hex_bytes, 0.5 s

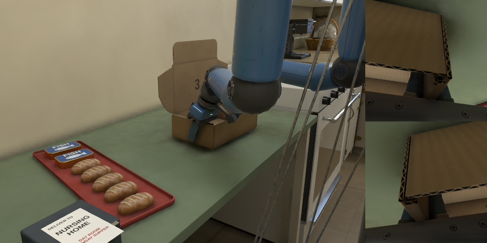R 210 357 1185, -32 90 28, -66 0 -75, 13. L 31 357 982, -31 91 28, -66 0 -75, 13. Base. Camera 1172, -1 30 95, 100 2 0

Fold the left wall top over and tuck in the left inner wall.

A03A4B70D7B680273EE6CAC3A346B97AA7FB72BE5D800800800
